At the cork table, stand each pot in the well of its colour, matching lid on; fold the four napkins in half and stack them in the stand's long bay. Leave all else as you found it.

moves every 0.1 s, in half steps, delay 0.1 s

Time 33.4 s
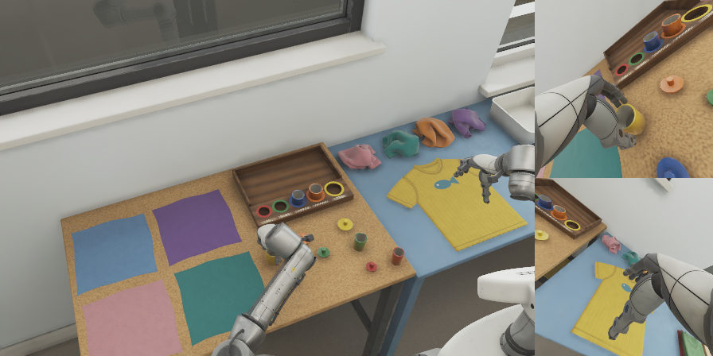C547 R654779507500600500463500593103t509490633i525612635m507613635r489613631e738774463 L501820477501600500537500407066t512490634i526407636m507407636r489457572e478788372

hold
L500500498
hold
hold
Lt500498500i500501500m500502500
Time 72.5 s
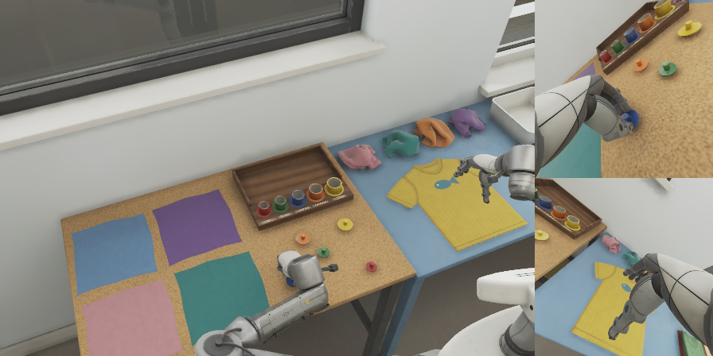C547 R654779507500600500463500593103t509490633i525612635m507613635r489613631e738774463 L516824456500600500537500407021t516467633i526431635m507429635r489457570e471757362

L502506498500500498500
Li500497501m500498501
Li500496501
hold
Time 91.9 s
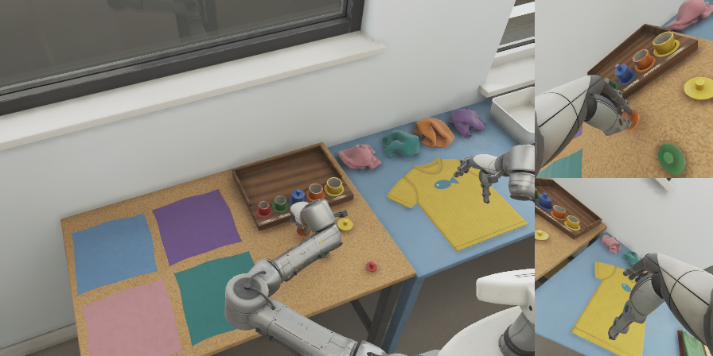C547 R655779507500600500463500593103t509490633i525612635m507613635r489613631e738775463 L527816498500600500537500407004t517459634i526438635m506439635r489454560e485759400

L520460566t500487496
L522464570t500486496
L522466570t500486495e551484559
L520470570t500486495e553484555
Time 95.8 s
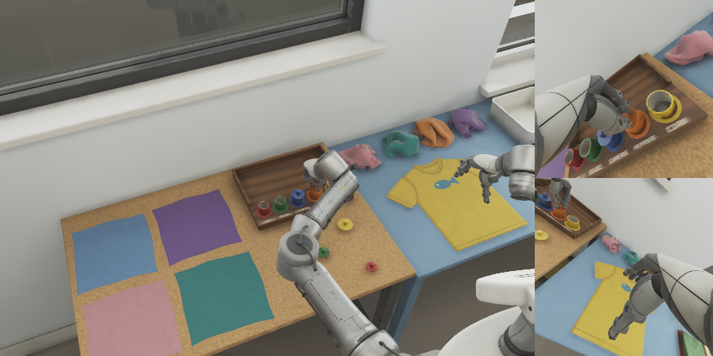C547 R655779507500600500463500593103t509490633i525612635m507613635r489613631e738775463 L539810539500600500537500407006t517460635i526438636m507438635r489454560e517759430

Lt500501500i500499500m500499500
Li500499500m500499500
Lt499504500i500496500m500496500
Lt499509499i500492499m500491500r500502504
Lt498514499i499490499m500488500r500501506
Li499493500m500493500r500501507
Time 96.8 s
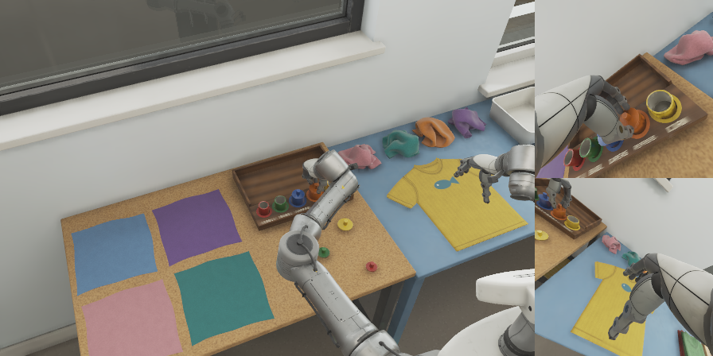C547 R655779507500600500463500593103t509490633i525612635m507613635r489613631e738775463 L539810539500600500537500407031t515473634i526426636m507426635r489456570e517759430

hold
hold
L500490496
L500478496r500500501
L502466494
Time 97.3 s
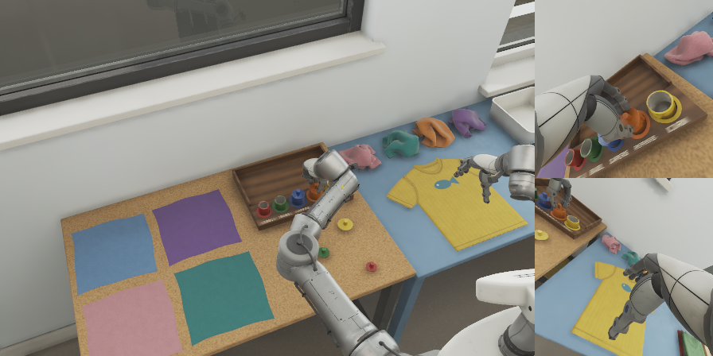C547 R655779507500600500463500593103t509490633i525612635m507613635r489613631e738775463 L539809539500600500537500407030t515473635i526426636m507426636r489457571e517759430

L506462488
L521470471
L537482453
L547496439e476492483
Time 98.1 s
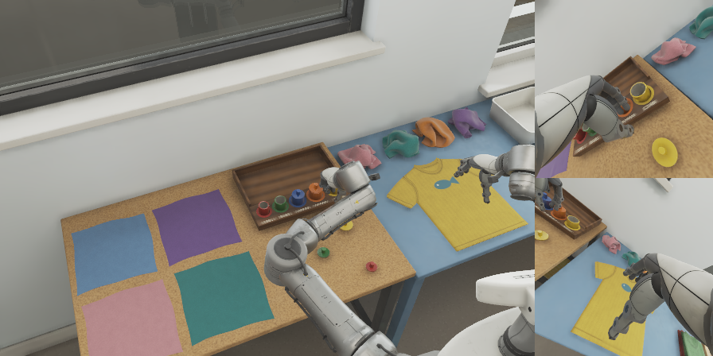C547 R655779507500600500463500593103t509490633i525612635m507613635r489613631e738775463 L554805521500600501537501407030t515473635i526426636m507426636r489456572e509755425

L541544445
L531544457
L519542472
L510532484e502518500
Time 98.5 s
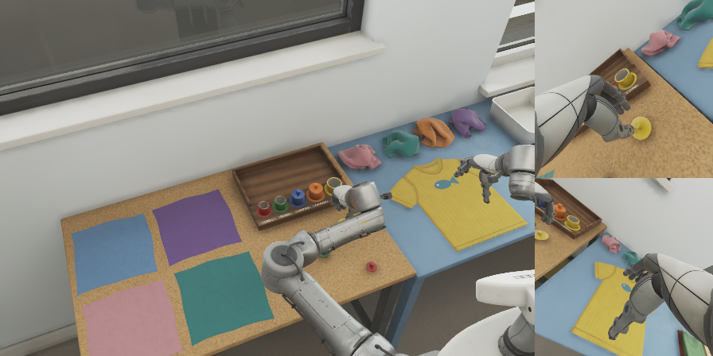C547 R655779507500600500463500593103t509490633i525612635m507613635r489613631e738775463 L562815511500600500537500407030t515473635i526426636m507426636r489456572e507761423

L506522490e502508500
hold
L500504496
hold
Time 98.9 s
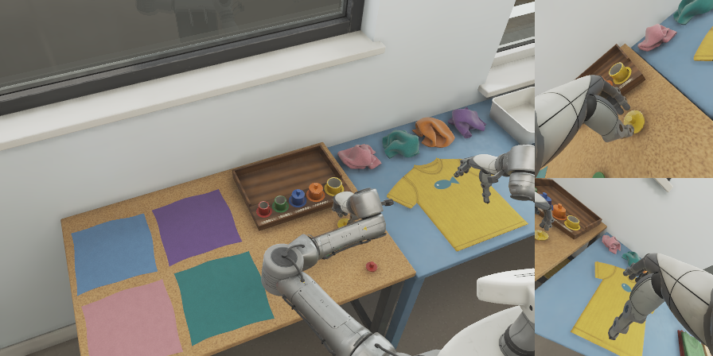C547 R655779507500600500463500593103t509490633i525612635m507613635r489613631e738775463 L563819509500600500537500407030t515473635i526426636m507426636r489456572e507763423

hold
L500500498t501497500i500503500m500503500
L500504498t501495499i500503499m500503499r500500499
L498508498t500498500i500502500m500502500
L498512498t500499500
L500514496
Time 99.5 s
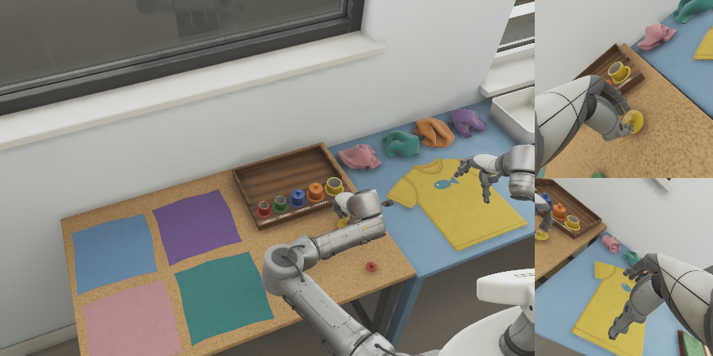C547 R655779507500600500463500593103t509490633i525612635m507613635r489613631e738775463 L563821509500600500537500407023t515469634i526429635m507429635r489456571e507764423

L500512496r500500501
L500508498
L500506498
hold
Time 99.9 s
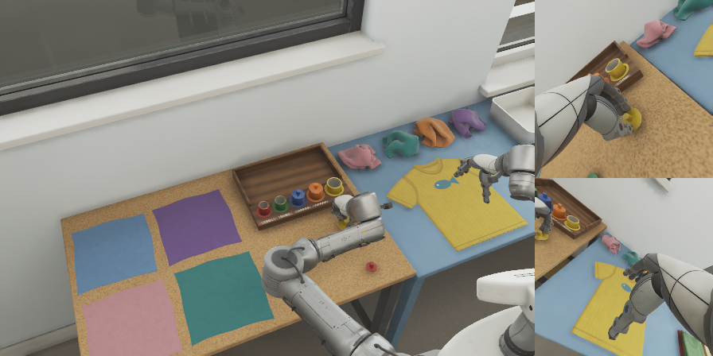C547 R655779507500600500463500593103t509490633i525612635m507613635r489613631e738775463 L563823509500600500537500407024t515469634i526429636m507429636r489457572e507766423

hold
hold
Lt501496500i500505500m500504500
Lt501495500i500506500m500506500
Lt501495500i500507500m500506500
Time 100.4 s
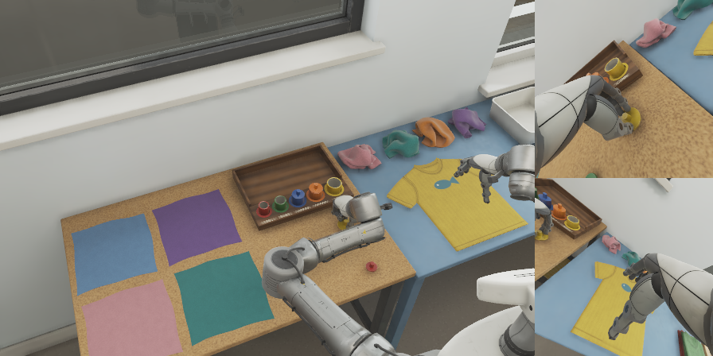C547 R655779507500600500463500593103t509490633i525612635m507613635r489613631e738775463 L563824509500600500537500407019t516467634i526432636m507431636r489456572e507767423

Lt501495500i500507500m500506500
Lt501496500i500507500m500506500
Lt501496500i500507499m500506499
Lt500500499i500502499m500507499
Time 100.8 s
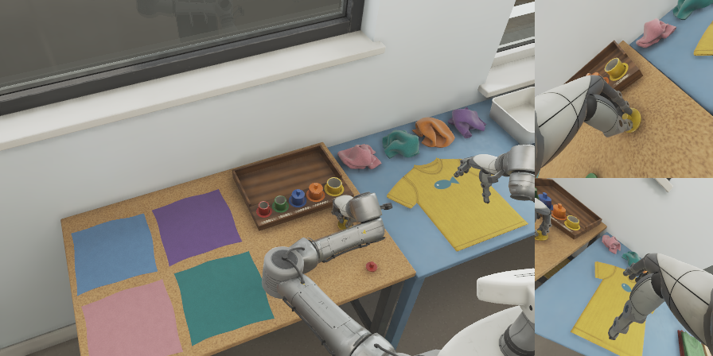C547 R655779507500600500463500593103t509490633i525612635m507613635r489613631e738775463 L563824509500600500537500407008t516463635i526439636m507439636r489456572e507767423

Lt501494498i499504498m499503498r500500499
Lt501487496i498506498m499504498r500500497
Lt502487497m499502498
Lt501488496m500503498r500500497
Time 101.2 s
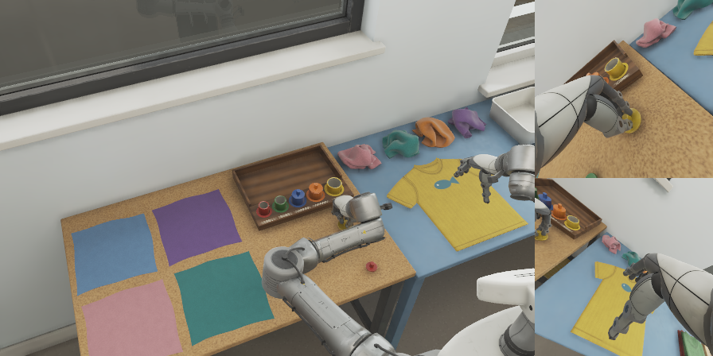C547 R655779507500600500463500593103t509490633i525612635m507613635r489613631e738775463 L563824509500600500537500407005t516462634i526440636m507441635r489456570e507767423

Lt501489497r500500497
Lt501490497m500504498r500500497
Lt501490497i499507497r500500497
Lt501489496r500499497
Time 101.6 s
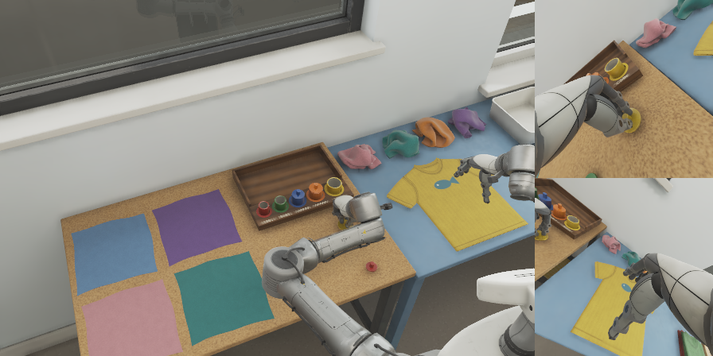C547 R655779507500600500463500593103t509490633i525612635m507613635r489613631e738775463 L563824509500600500537500407005t517461634i526440636m507440635r489456566e507767423

L498494500t501488496r500499497
L498486500t501488496m500505498r500499497
L500474502t501489497r500499497
L498460506t501488497i497507498
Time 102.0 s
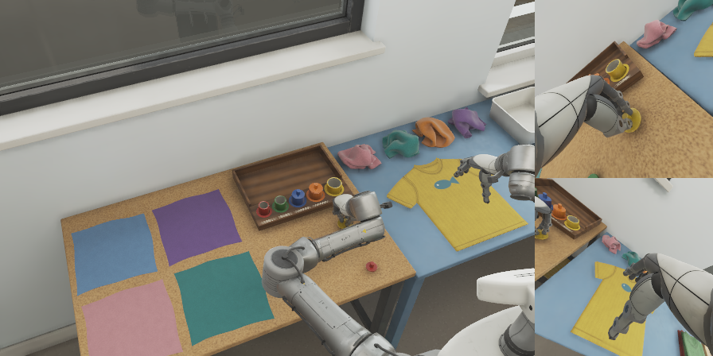C547 R655779507500600500463500593103t509490633i525612635m507613635r489613631e738775463 L563822510500600500537500407004t517461634i527440636m507440635r489455562e507766423

L496450516t501488496r500499499
L493444528502500500500t501488496r500499499
L491446542t501488496i498508497e520466518
L487450556t500488496
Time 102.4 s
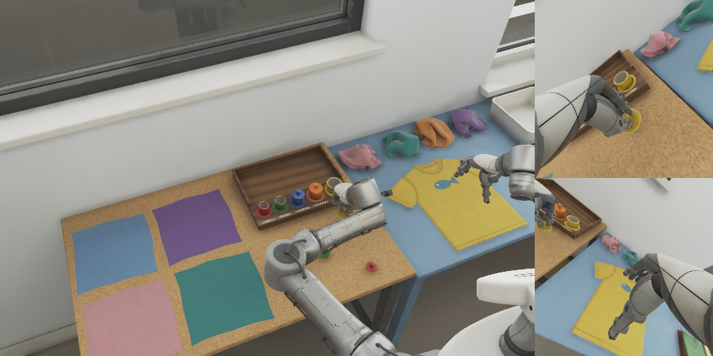C547 R655779507500600500463500593103t509490633i525612635m507613635r489613631e738775463 L562812515500600500537500407004t517461634i526440636m507440635r489454560e508761425

L486454566t500488496i498509497
L484458570t501486495m499506497
L484470570t500486495
L486488568t500487495
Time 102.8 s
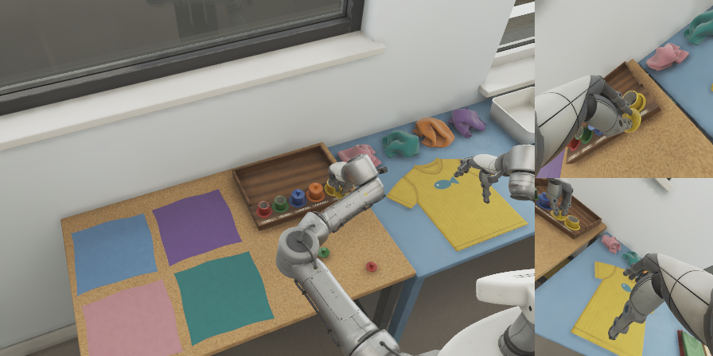C547 R655779507500600500463500593103t509490633i525612635m507613635r489613631e738775463 L559803530500600499537499407004t517460634i526440636m506440635r489454560e516755430

L487504560t500487495i498510496
L489510550t500487495
L491510536t500487496m500505498
L493508524t500486496i498508497
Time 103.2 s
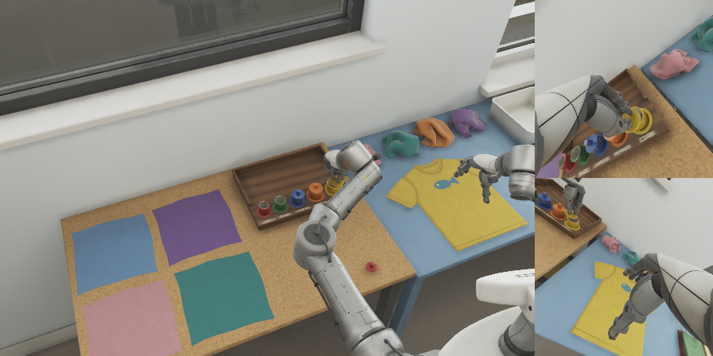C547 R655779507500600500463500593103t509490633i525612635m507613635r489613631e738775463 L557804543500600499537499407004t517461634i526441636m506441635r489454560e528756436

L494504512t500486496
Lt500486495
L500500498t500486495i498509497
Lt500486496
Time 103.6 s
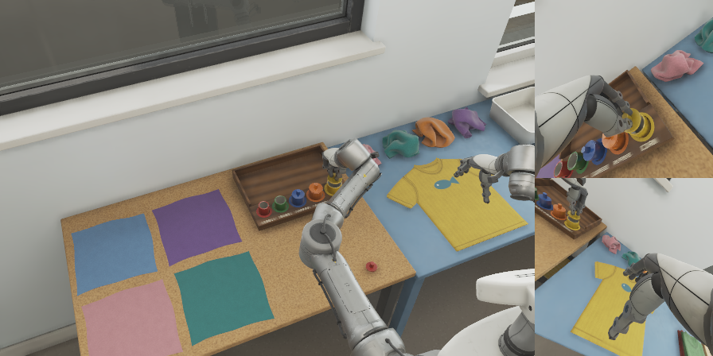C547 R655779507500600500463500593103t509490633i525612635m507613635r489613631e738775463 L556805546500600500537500407004t517461634i526440636m506441635r489454560e531757438

Lt499487496
Lt499487495
L498502496t499486495e506498502
L498506496t499486495
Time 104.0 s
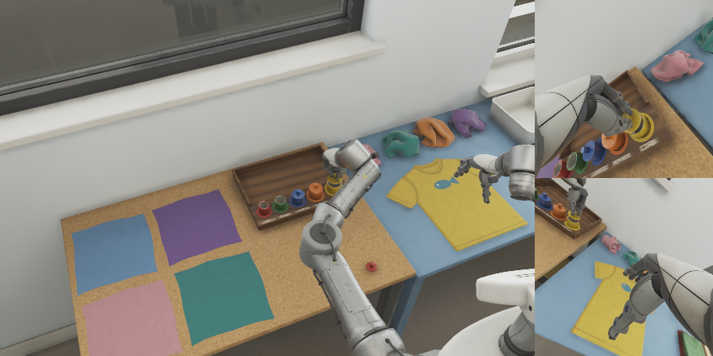C547 R655779507500600500463500593103t509490633i525612635m507613635r489613631e738775463 L556806546500600500537500407004t517461634i526440636m506441635r489454560e532757438

L500506496t499486496
L500508496t499487496
L500508496t499486495
L500508496t499486495
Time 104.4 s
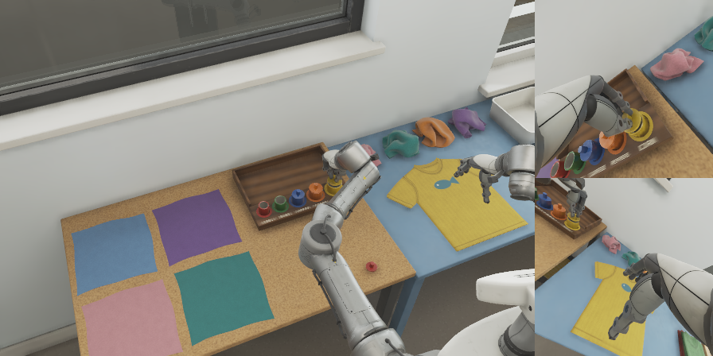C547 R655779507500600500463500593103t509490633i525612635m507613635r489613631e738775463 L556808546500600500537500407004t517461634i526440636m506441635r489454560e531758438

L500510496t499486495
L498510496t499487495
L498508496t499487495
L498508496t499487495
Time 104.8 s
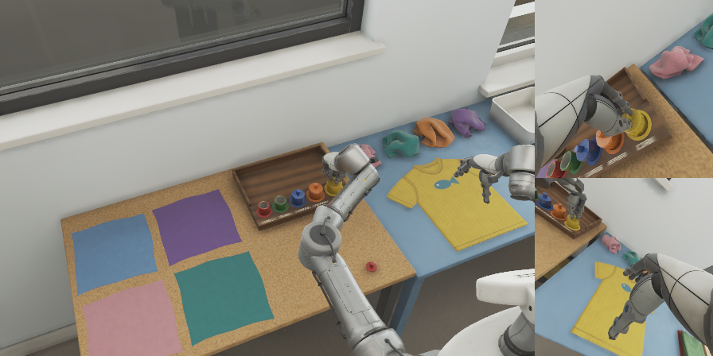C547 R655779507500600500463500593103t509490633i525612635m507613635r489613631e738775463 L556810546500600500537500407004t517461634i526440636m506441635r489454560e531759438

L500508498t499486495m500504498
L500508498t499486495
Lt499486495
L498498498t499485495
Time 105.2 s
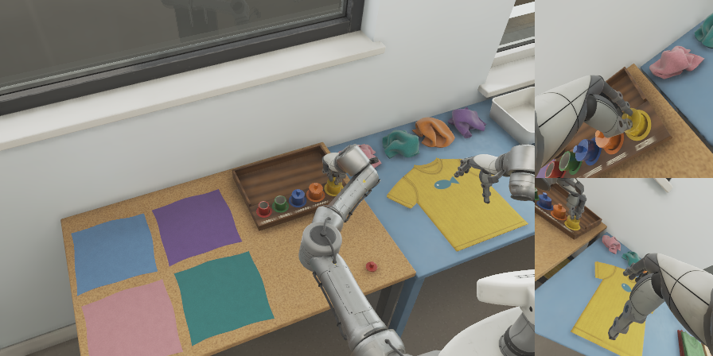C547 R655779507500600500463500593103t509490633i525612635m507613635r489613631e738775463 L556810546500600501537501407004t517461634i526441636m506441635r489454560e531760438

Lt499485496
Lt499485496
Lt499485495
Lt498486495
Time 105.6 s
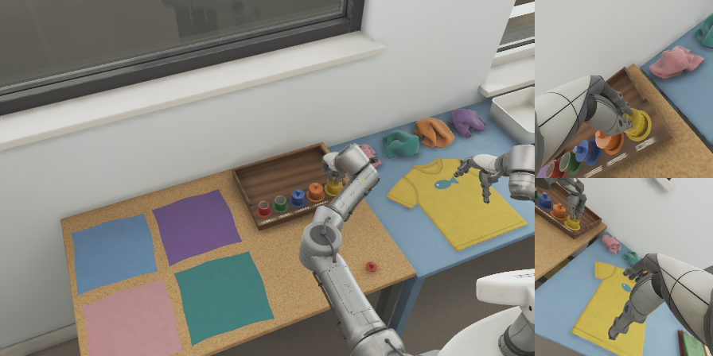C547 R655779507500600500463500593103t509490633i525612635m507613635r489613631e738775463 L556810546500600501537501407004t517461634i526441636m506441635r489454560e532760438

L500500496t498486495
Lt499492497i499505498m500502499
Lt500499500i500501500m500501500
Lt500501500i500499500m500499500
hold
Lt500501500i500499500m500499500
L498500496i500499500m500498500
Lt499504500i500495500m500495500
Lt499507500i501487500m500490500r500502505
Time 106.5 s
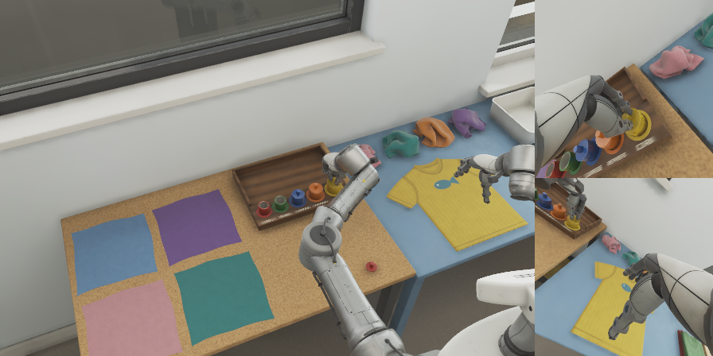C547 R655779507500600500463500593103t509490633i525612635m507613635r489613631e738775463 L556810546500600501537500407008t516463634i527439636m506438635r489454560e531760438

Lt498510500i499483499m500488500
Lt498511500i498485498m500492500r500501506
Lt499509500i498492499r500501506
Lt500501500i500501501r500501506
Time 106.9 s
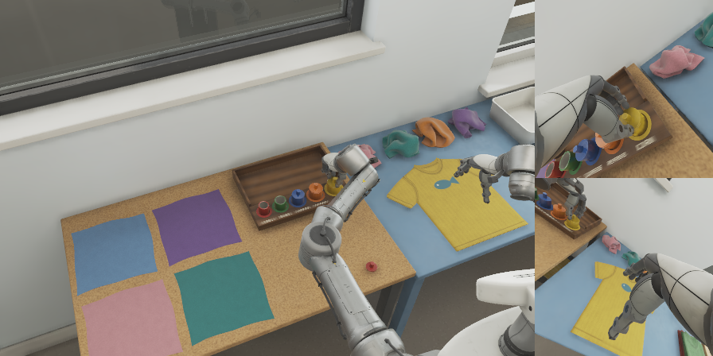C547 R655779507500600500463500593103t509490633i525612635m507613635r489613631e738775463 L556811546500600500537500407034t514474634i525422634m506427635r489456566e531760438

Lt500497500i501505501
hold
Lm501499501
hold
L500498496
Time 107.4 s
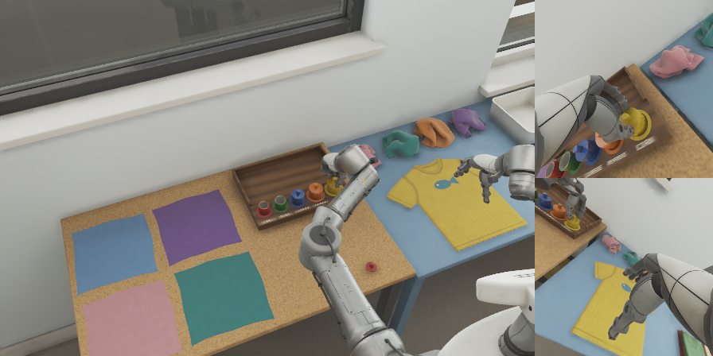C547 R655779507500600500463500593103t509490633i525612635m507613635r489613631e738775463 L556811546500600500537500407031t515473634i526426635m507426635r489457571e531760438

L500494496
L500488496
L498476496
L498464492m499500499
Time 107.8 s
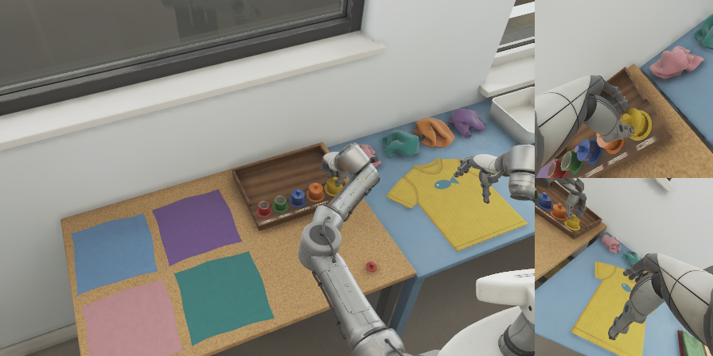C547 R655779507500600500463500593103t509490633i525612635m507613635r489613631e738775463 L556809546500600500537500407031t515473634i526426635m507426636r489457571e531759438

L496462480
L491470456
L486484434
L482496420498498500500e431492462
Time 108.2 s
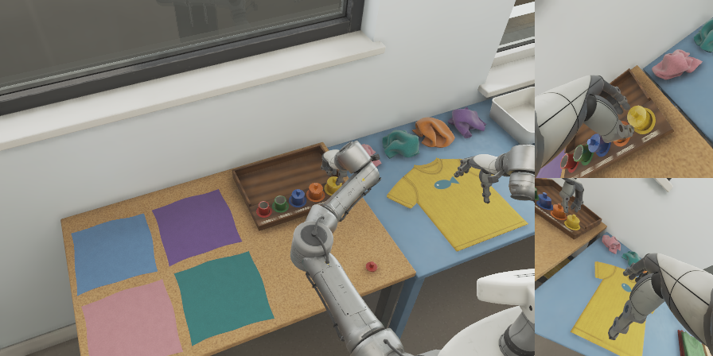C547 R655779507500600500463500593103t509490633i525612635m507613635r489613631e738775463 L555803539500600501537501407031t515473634i526426635m506426635r489457571e525756435

L482504414
L482510412
L482514412
L480518414
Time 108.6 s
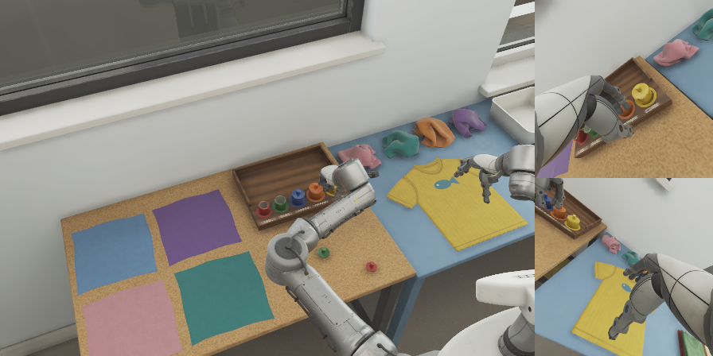C547 R655779507500600500463500593103t509490633i525612635m507613635r489613631e738775463 L551804522499600501538501407031t515473634i526426635m506426635r489457571e509755425

L480520414
L480520412e447508449
L482518412e451506449
L482520414e455504449
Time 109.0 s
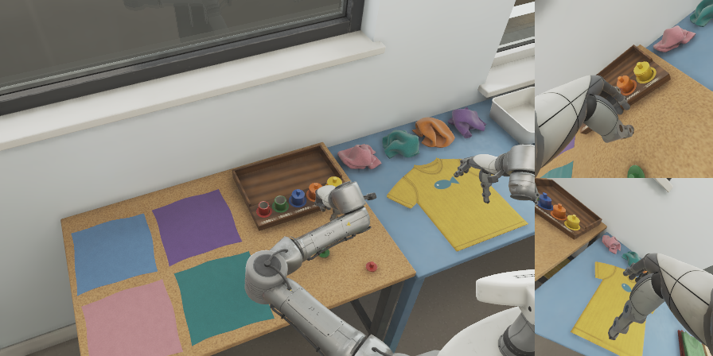C547 R655779507500600500463500593103t509490633i525612635m507613635r489613631e738775463 L547808503500600501538501407031t515473634i526426635m506426635r489457571e497757414

L482522416
L484522420
L486524432
L489532452
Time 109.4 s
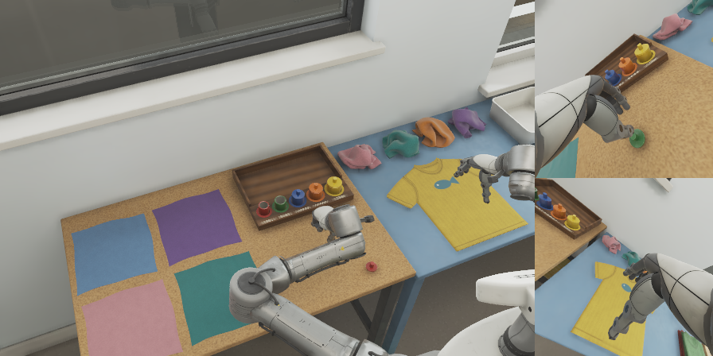C547 R655779507500600500463500593103t509490633i525612635m507613635r489613631e738775463 L544812487500600501538501407031t515473634i526426635m506426635r489457571e487759403

L493534472
L498526484
L498516490
hold
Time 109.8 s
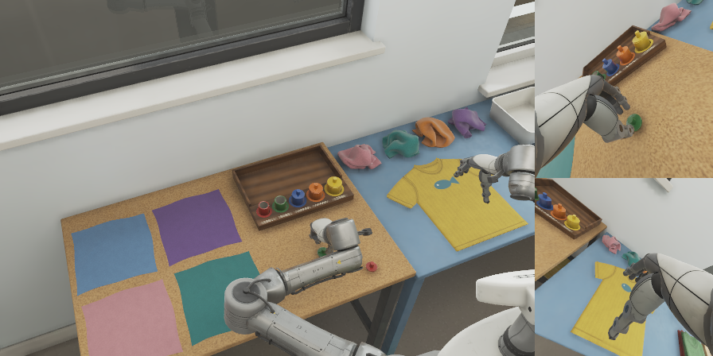C547 R655779507500600500463500593103t509490633i525612635m507613635r489613631e738775463 L542819481500600500538500407031t515473634i526426635m506426635r489457571e484763398

hold
hold
L500502498t501497500i500503500m500502500
L500506498t500497499i500501500m500501500
L500510498t501492498i499503499m500503499r500500499
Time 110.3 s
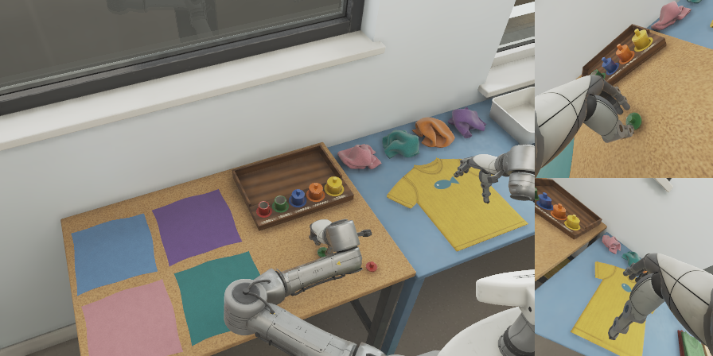C547 R655779507500600500463500593103t509490633i525612635m507613635r489613631e738775463 L542819481500600500538500407029t515472634i526427635m506426635r489457571e484763398

L500512500500502500500t500499500i500502500m500502500r500500501
L500514500t500499500i500501500m500501500r499500500
L498514498t500495499i500503500m500502500r500500498
L498510498t500502500i500499500m500499500r501500500
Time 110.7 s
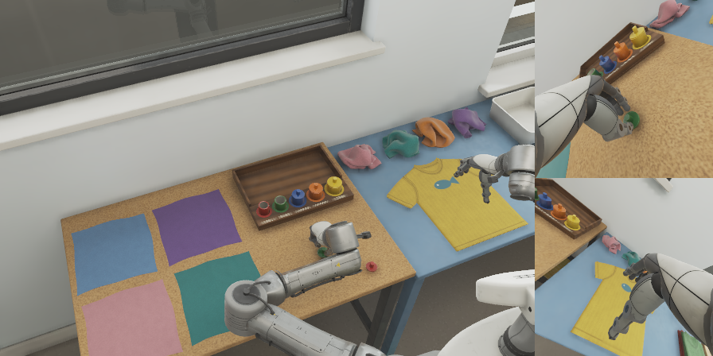C547 R655779507500600500463500593103t509490633i525612635m507613635r489613631e738775463 L542822481500600500537500407023t516468634i526429635m506429635r489457571e484765398

L500506498t500498500i500501500m500501500r501500500
Lt499504502i500499501m500500501r500500501
L500500498t500502501
hold
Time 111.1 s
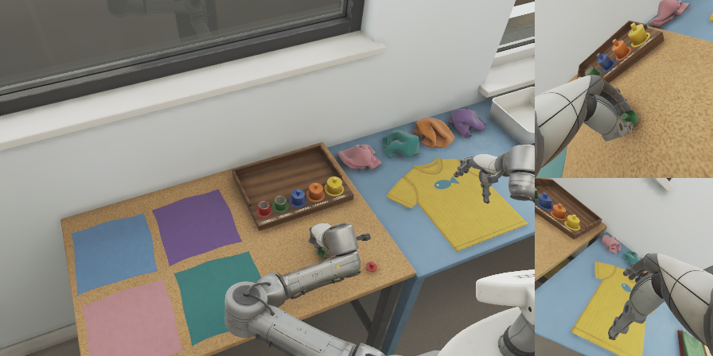C547 R655779507500600500463500593103t509490633i525612635m507613635r489613631e738775463 L542824481500600500537500407022t515468634i526430636m506429635r490457571e484767398

hold
Lt500498500i500503500m500502500
Lt501495500i500506500m500505500
Lt501495500i500507500m500505500
Lt501495500i500502500m500505500
Lt501496500i500500499m500505500
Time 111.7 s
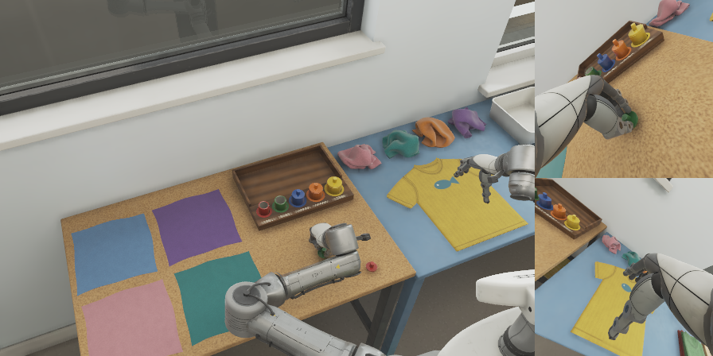C547 R655779507500600500463500593103t509490633i525612635m507613635r489613631e738775463 L542824481500600500537500407015t516465634i526434636m506434636r489457571e484767398

Lt500501500m500505500
Lt500501500m500506500
Lm500506500
Lt500498499m500501499
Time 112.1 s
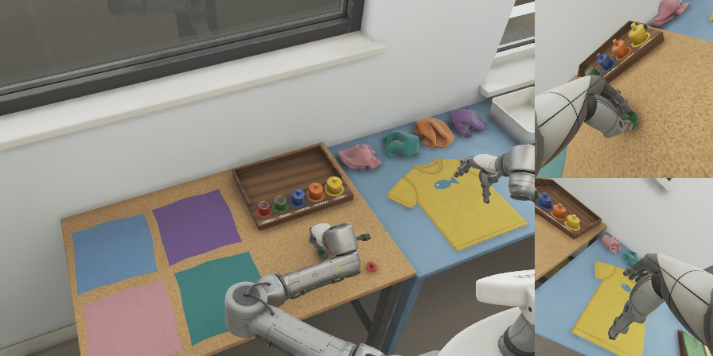C547 R655779507500600500463500593103t509490633i525612635m507613635r489613631e738775463 L542824481500600500537500407011t516464635i526434635m506439636r489457571e484767398

Lt501493498i499502499m500501498r500500499
Lt501488497i499505499m500503497r500500497
Lt501488496i499505498m500506497
Lt500492498i500503499r500500497
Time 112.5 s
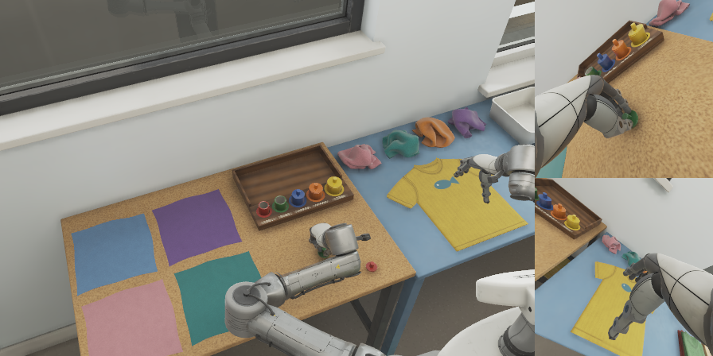C547 R655779507500600500463500593103t509490633i525612635m507613635r489613631e738775463 L542824481500600500537500407007t517461634i525436635m506440635r489457570e484767398

Lt500493498r500500497
Lt500493498r500500497
Lt500493498r500500497
Lt500492498r500499497
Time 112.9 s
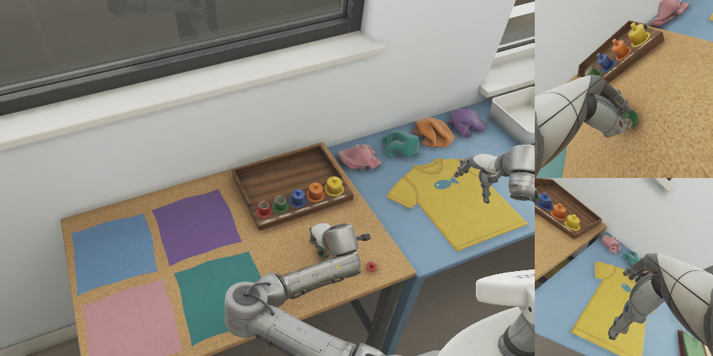C547 R655779507500600500463500593103t509490633i525612635m507613635r489613631e738775463 L542824481500600500537500407005t517461634i525437634m507441635r489457566e484767398

Lt500492498i499503500r500499497
L498490500t500492497i499504499
L496480502t500491498m499506498r500499498
L494468502t500491497i499505498e500476502
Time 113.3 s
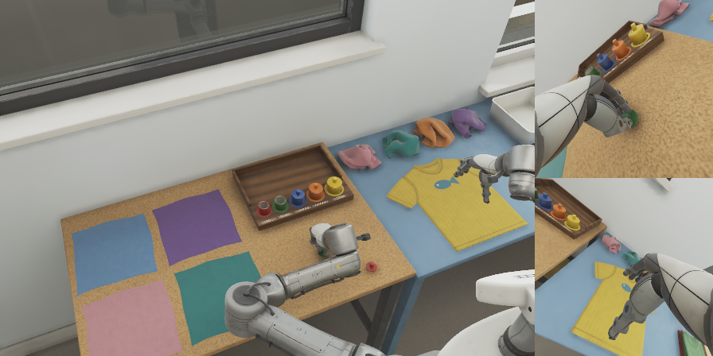C547 R655779507500600500463500593103t509490633i525612635m507613635r489613631e738775463 L542824481500600500537500407005t517460634i525437635m507441635r489456562e484766398

L492456506t500490497r500498499e500468502
L486450516502500498500t500492498i499504499m500504498e498466502
L477452529t499493498e500472502
L463458545t499493498
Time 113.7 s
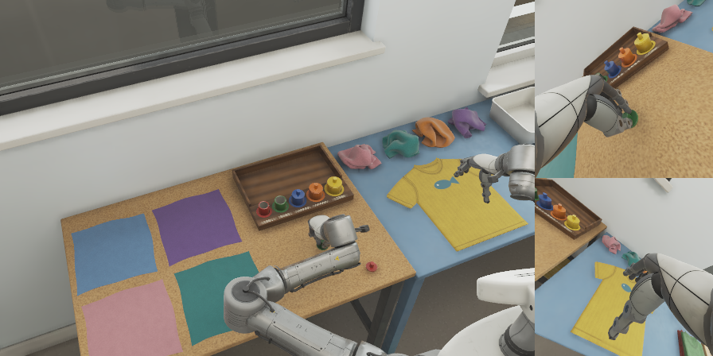C547 R655779507500600500463500593103t509490633i525612635m507613635r489613631e738775463 L540815484500600500537500407004t517460634i525437635m506443635r489454560e484760398

L453466557t499493498
L449472561t499492497
L449474563t499490497i499505498m500504498
L451474563t499489496i499506498m500505498
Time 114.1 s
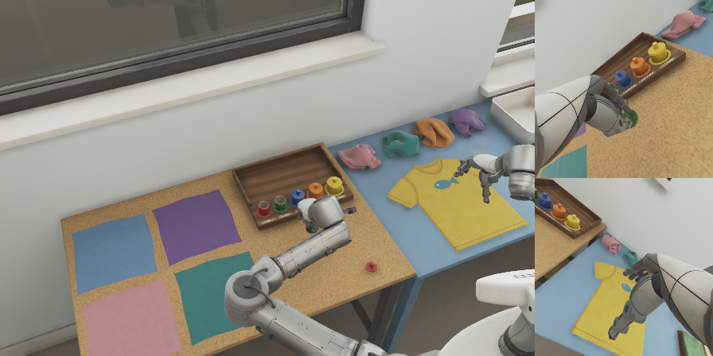C547 R655779507500600500463500593103t509490633i525612635m507613635r489613631e738775463 L531808496501600500537499407004t517460634i525437635m506443635r489453560e485756400

L451474561t499489496i499507498e521488530
L449476561t499488496e523488531
L449480561t499489497e525496533
L451494559t499489496e527506535
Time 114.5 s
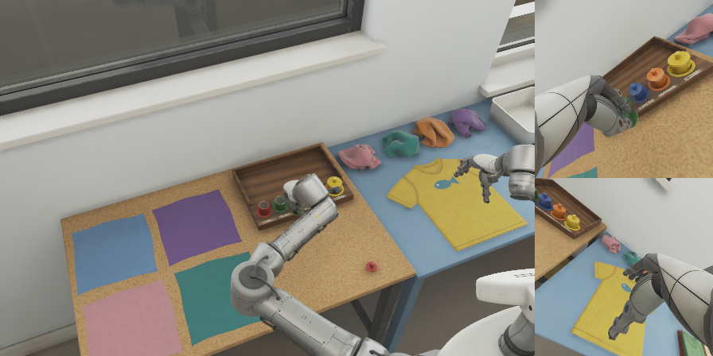C547 R655779507500600500463500593103t509490633i525612635m507613635r489613631e738775463 L521803510501600500537499407004t517460634i525437635m506443635r489453560e489753405

L457504555t499488496e529508537
L463512545t499488496
L469512535t498489496
L479510525t498489496
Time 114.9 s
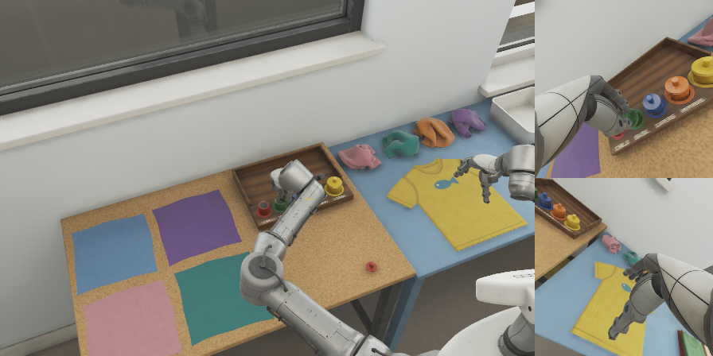C547 R655779507500600500463500593103t509490633i525612635m507613635r489613631e738775463 L511803522501600500537499407004t517460634i525437635m506443635r489453560e495754412

L486508516t498489496
L494504506t498491497i499506498m500504498
Lt497493498i499505498m500503499
Lt497493498
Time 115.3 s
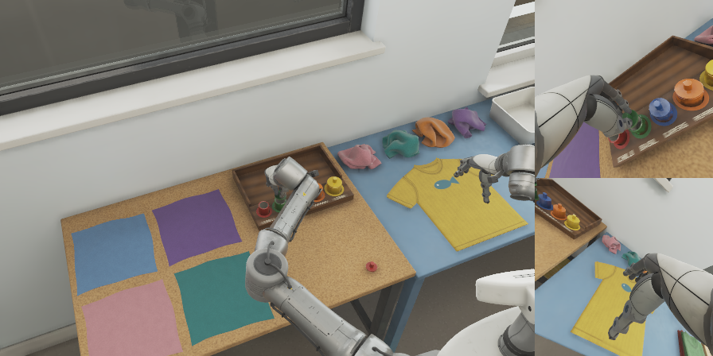C547 R655779507500600500463500593103t509490633i525612635m507613635r489613631e738775463 L508805527501600500537500407004t517460634i525437635m506443635r489453560e497756414

Lt497493498
Lt497492498
L498502498t497491498
L498504498t497491498
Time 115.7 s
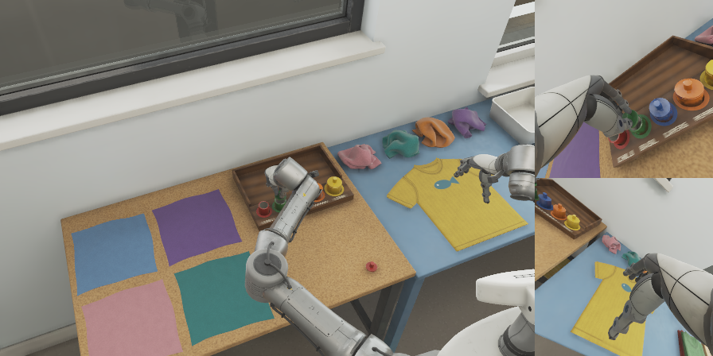C547 R655779507500600500463500593103t509490633i525612635m507613635r489613631e738775463 L508805526501600500537500407004t517461634i525437635m506443635r489453560e497756414

L500506496t497491497
L500506496t497491497
L498508496t497492497
L498508496t497492497i499506498
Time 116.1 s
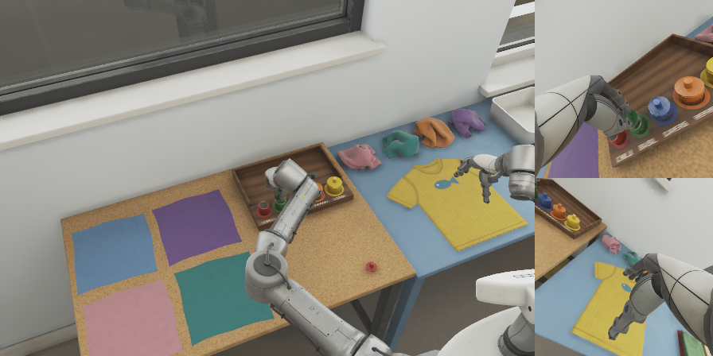C547 R655779507500600500463500593103t509490633i525612635m507613635r489613631e738775463 L508807526501600500537500407004t517460634i525437635m506443635r489453560e497757414

L500508498t497492497
L500506498t497492497
L500508498t497491498
L500508496t497491498
